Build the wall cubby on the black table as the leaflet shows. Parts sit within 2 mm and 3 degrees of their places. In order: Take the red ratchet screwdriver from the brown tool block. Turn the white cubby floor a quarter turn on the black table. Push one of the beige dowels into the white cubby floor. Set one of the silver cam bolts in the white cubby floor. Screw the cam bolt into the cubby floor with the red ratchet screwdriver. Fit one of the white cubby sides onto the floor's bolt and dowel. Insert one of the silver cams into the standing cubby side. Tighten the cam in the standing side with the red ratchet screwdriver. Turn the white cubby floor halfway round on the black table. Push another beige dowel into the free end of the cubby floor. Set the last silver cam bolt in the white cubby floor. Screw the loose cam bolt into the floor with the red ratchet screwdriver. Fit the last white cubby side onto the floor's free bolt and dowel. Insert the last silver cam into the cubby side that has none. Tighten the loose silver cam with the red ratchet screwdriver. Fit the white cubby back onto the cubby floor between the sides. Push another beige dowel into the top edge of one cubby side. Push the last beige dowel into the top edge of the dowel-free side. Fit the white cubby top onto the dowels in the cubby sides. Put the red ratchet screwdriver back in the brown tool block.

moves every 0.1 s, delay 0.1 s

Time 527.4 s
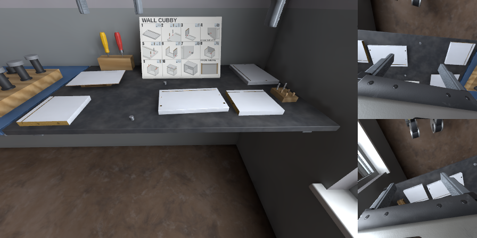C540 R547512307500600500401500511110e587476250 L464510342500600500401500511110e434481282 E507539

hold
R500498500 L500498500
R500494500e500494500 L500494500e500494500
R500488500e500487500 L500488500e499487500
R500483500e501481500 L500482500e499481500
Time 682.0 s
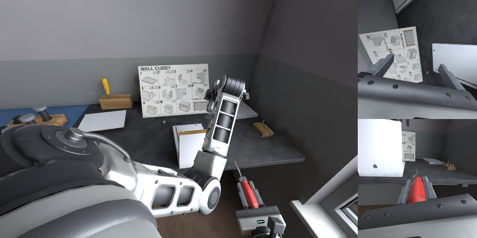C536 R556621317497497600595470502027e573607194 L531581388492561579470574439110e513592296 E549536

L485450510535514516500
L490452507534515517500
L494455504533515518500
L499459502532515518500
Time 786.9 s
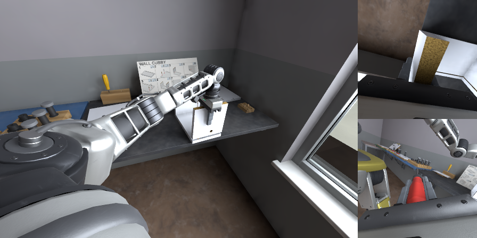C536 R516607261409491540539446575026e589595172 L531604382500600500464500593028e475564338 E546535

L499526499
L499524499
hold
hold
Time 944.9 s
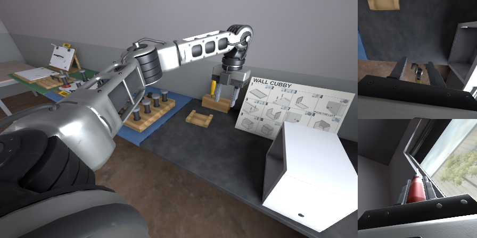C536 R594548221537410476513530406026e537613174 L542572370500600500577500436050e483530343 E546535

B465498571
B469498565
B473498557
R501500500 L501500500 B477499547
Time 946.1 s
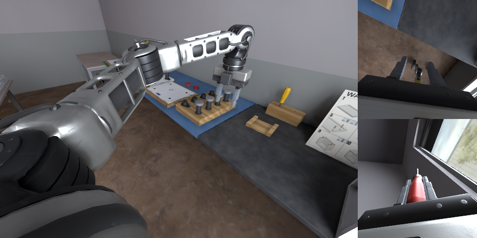C536 R594548221537410477514530406026e536612172 L543572369500600500576501436050e479530340 E546535

B536502549
L499500500 B541502557
B547503564
L499501501 B551503570
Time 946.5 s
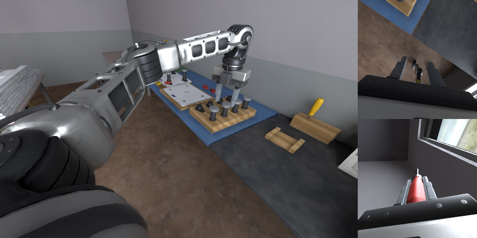C536 R594548221537410477513530406026e534613171 L542572369500600500577501436050e479530340 E546535

R500500501 L500501501 B554504575
B557504578
B559504581
B560504582
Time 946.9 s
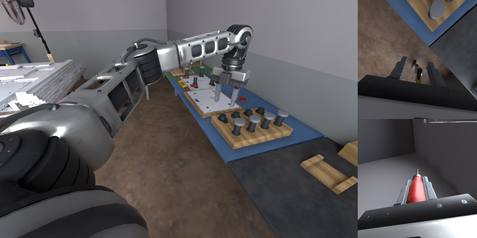C536 R594548221537410476513530406026e534613170 L542572370500600500577500436050e479530339 E546535

B560505583
B559505582
B557505580
B555504576
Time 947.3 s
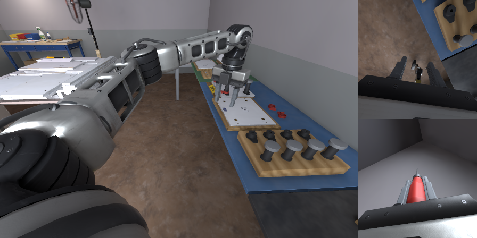C536 R594548221537410477513530406026e534613170 L542573370500600500577500436050e479530339 E546535

B552503571
B548503565
B543502559
B538502552
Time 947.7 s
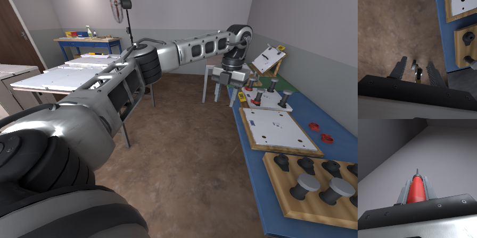C536 R594548221537410476513530406026e534613171 L542573370500600500577500436050e478530339 E546535

L500499499 B531501544
B525501535
L500499499 B518500525
B511500515
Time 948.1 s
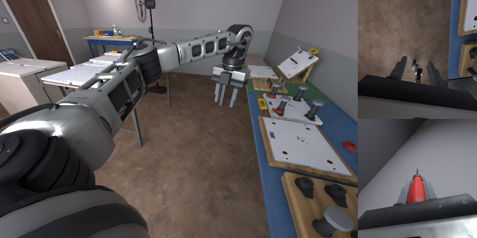C536 R594548221537410476513530406026e536613172 L542572369500600500577500436050e478530340 E546535

R500499498 L501500499
R499499498
hold
hold
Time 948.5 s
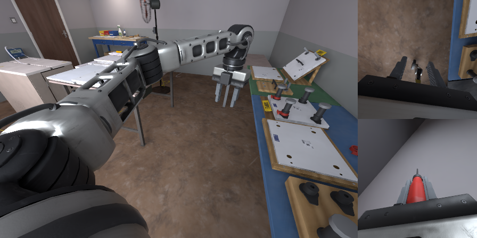C536 R594548221537410477513530406026e537612173 L543572369500600500576500436050e478530341 E546535

hold
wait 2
E493500
E474499
E446498
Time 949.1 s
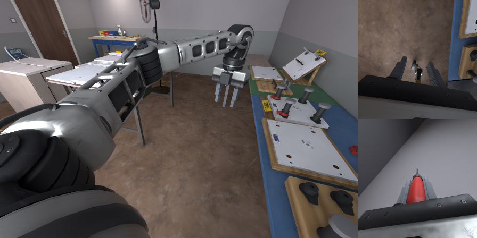C536 R594548221537410477514530406026e537612173 L543572369500600500577500436050e478530341 E545535

E415497
E386496
E362495
E345494
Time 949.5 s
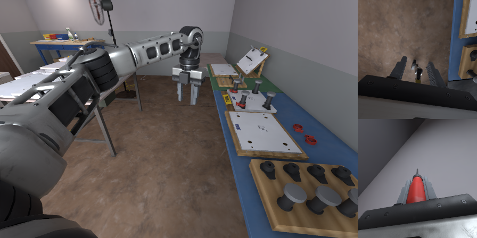C536 R591548249542410489541530414026e552613186 L498573375500600500592500461050e445530328 E528535

E335493
E334493
E340493
E354494
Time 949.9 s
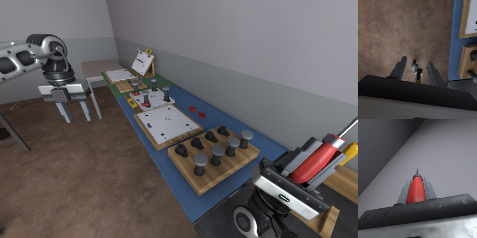C534 R558549300540410518586530459026e566613227 L406573340500600500596500528050e394531270 E489533

E376495
E404496
E436497
hold
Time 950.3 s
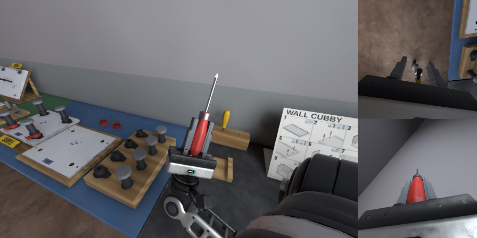C533 R510549319524410536595530512026e556614262 L360574271500600500566500575050e388531206 E457532

hold
hold
hold
hold
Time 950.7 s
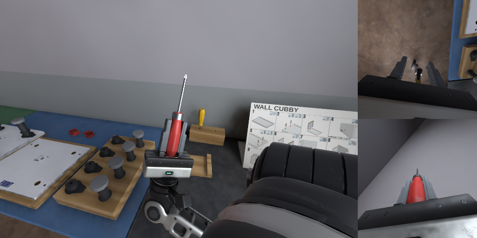C532 R499549320520410539593530523026e552614268 L356574254500600500557500582050e391532193 E450531

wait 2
R498498494507509493500
R497497488515518487500
R496497485520524484500
R494498485522526483500
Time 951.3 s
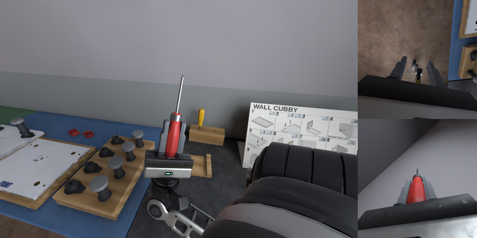C532 R498549317515405527597519513026e553614271 L356574254500600500556500583050e391532192 E450531

R493500485523527483500
R493502485525527484500
R493504486527528485500e513494513
R492506489528527487500
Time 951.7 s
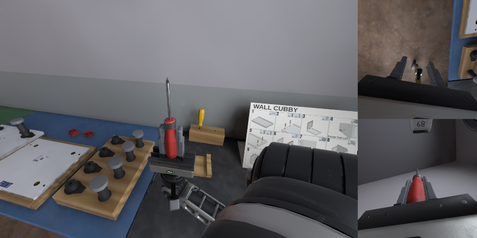C532 R495549311495401491597497477026e559612278 L356574254500600500556500583050e391532192 E450531

R492509491529526489500
R492511492531525490500
R493514495532524491500
R494515498533522492500
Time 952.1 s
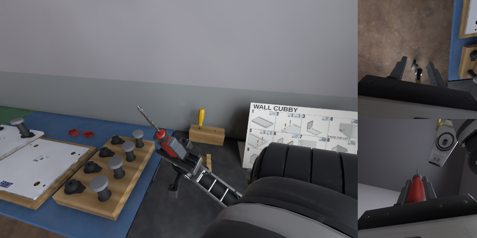C532 R492553306468416457580501440026e564609284 L356574254500600500556500583050e391532192 E450531

R494517502534520492500
R495519505535518493500e510490518
R496521509536515494500
R497523512537513495500
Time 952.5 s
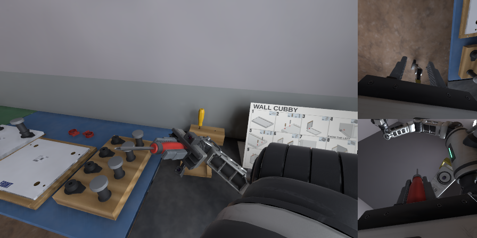C532 R490560307444449435560529426026e570604292 L356574254500600500556500583050e391532192 E450531

R499524517539511495500
R501525521540508495500
R503526527540504494500
R504526532540502494500
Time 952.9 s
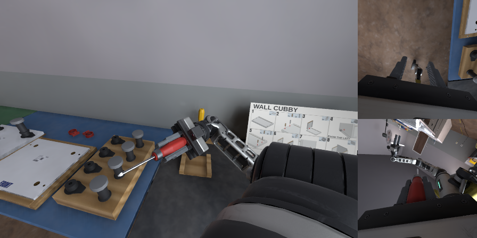C532 R489569313431488428552560439026e573598302 L356574254500600500556500583050e391532192 E450531

R507526538540498494500
R511525543540495494500
R515524548540492493500e507464530
R519522553539489493500e509458529
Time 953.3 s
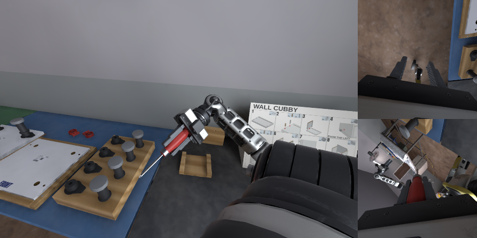C532 R492582330433540437558580489026e574588315 L356574254500600500556500583050e391532192 E450531

R523519558537486492500e510450528
R527516561535484491500e505452525
R531513562533482490500
R534510562530481490500
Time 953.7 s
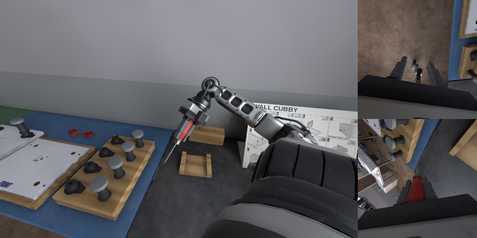C532 R501590354450576458563565543027e577568327 L356574254500600500556500583050e391532192 E450531

R537506561527480490500
R541503559524480489500
R545500556521481489500
R548498552518481488500
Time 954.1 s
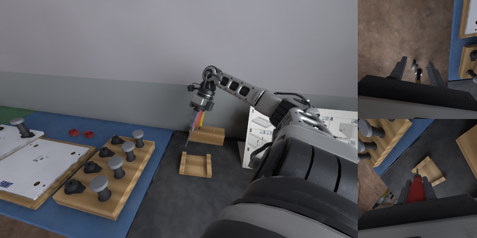C532 R517593380472594481552531579026e575553333 L356574254500600500556500583050e391532192 E450531

R550498548514481488500
R550497543512482488500
R544497533509485489500
R534497523506489492500
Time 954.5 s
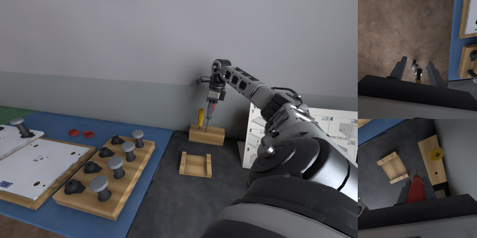C532 R538591401491600498531505595026e570552337 L356574254500600500556500583050e391532192 E450531

R518499512503494495500
R505501504501497498500
hold
hold
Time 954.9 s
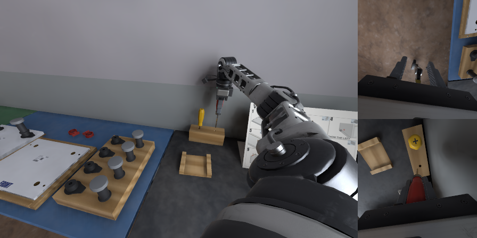C532 R548591407499600503521497598026e568551338 L356574254500600500556500583050e391532192 E450531

R498500500
hold
R500503503
R502510507
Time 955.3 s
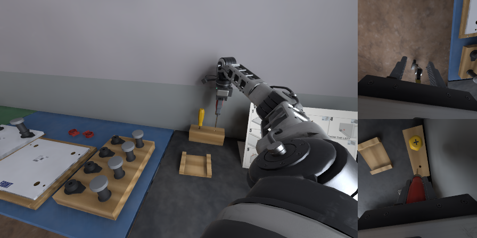C532 R548591408499600503521497598026e568551338 L356574254500600500556500583050e391532192 E450531

R501513509
R501511507
R500508503
R500506501
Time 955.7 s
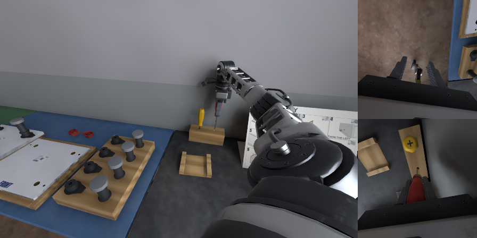C532 R548595410499600503521497598026e564553339 L356574254500600500556500583050e391532192 E450531

R499506500
R500506500
R500505500
R500504500
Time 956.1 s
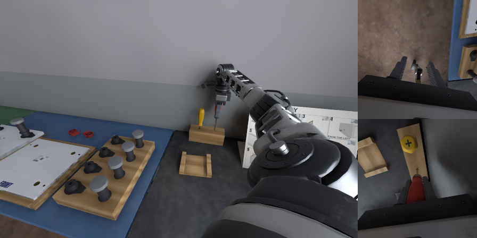C532 R548598411499600503521497598026e564554339 L356574254500600500556500583050e391532192 E450531

R500503500
hold
hold
R499500500
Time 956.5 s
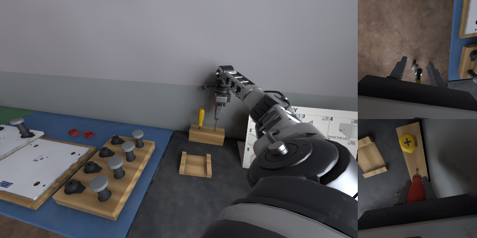C532 R548599411500600503521497598026e564555339 L356574254500600500556500583050e391532192 E450531

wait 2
R500513500
R500526500
R499529500
R499523501
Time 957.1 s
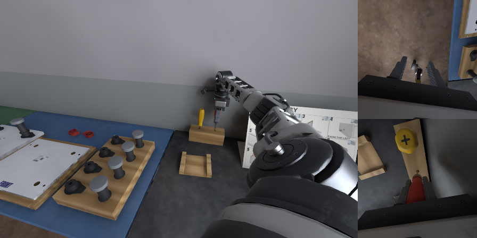C532 R549605411499600503521497598026e564556339 L356574254500600500556500583050e391532192 E450531

R500517501
R500512500500500501500
R500507500
R499502500500500500521
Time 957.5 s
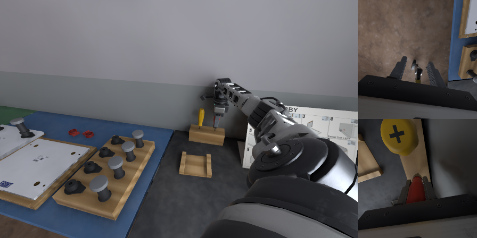C532 R549613411499600503521497598026e564559338 L356574254500600500556500583050e391532192 E450531

hold
hold
hold
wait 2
R500491500
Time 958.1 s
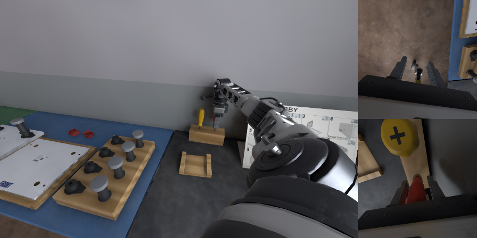C532 R548613411499600503521497598047e563559339 L356574254500600500556500583050e391532192 E450531

R500479500
R500463499
R500452497
R499448492e507487498
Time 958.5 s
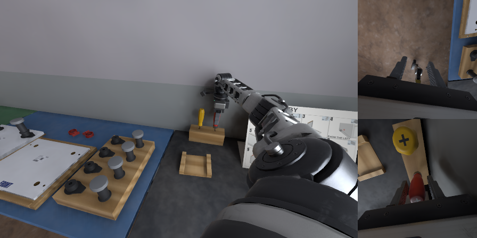C532 R548605411499600503521497598047e564556339 L356574254500600500556500583050e391532192 E450531

R497453484
R495464475
R494475471
R495487479
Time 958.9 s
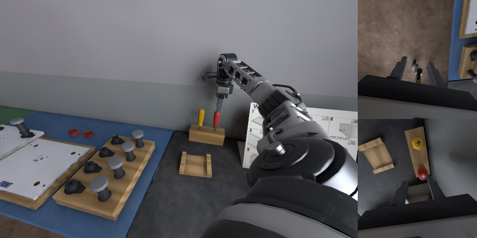C532 R547585404499600504521497598047e571549337 L356574254500600500556500583050e391532192 E450531

R497496492
hold
hold
hold
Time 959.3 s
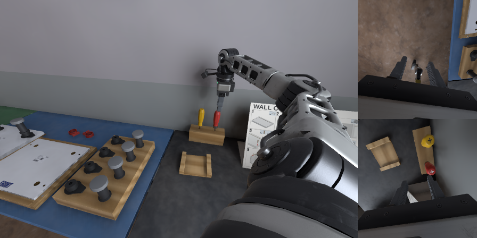C532 R546582399500600503521497598047e576543334 L356574254500600500556500583050e391532192 E450531

hold
hold
R501501499
hold
hold
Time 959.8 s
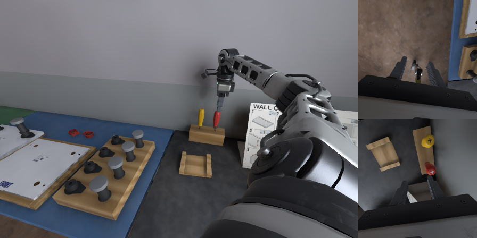C532 R546582399499600503521497598047e577542333 L356574254500600500556500583050e391532192 E450531

hold
hold
hold
hold
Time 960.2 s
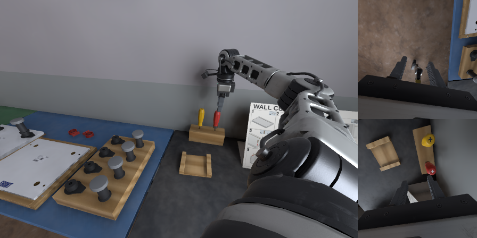C532 R546582399499600503521497598047e577541333 L356574254500600500556500583050e391532192 E450531

hold
hold
hold
hold
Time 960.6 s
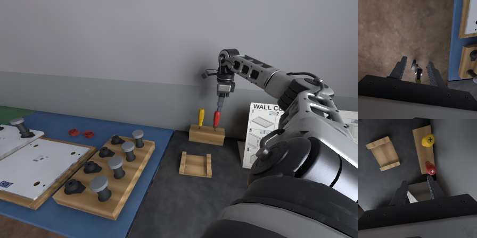C532 R546582399499600503521497598047e577541333 L356574254500600500556500583050e391532192 E450531

done
